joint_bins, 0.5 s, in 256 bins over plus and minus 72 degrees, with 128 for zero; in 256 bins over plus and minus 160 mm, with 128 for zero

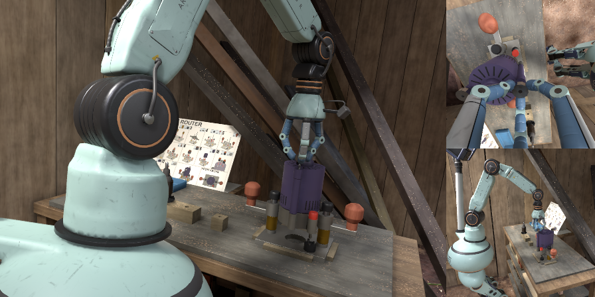R joints 41 14 108 6 52 -165, 332 -289 268, 0 -1 -100, -51 86 -1, 22, tips 0 -19 147, 16 9 146, -17 9 146. Torso joints 277. Base. Camera -511 -214 422, 97 13 -18, 15 -98 9

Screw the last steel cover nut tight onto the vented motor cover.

128 130 130 128 125 126 12 128 128 128 128 128 128 128 128 128 128 128 128 128
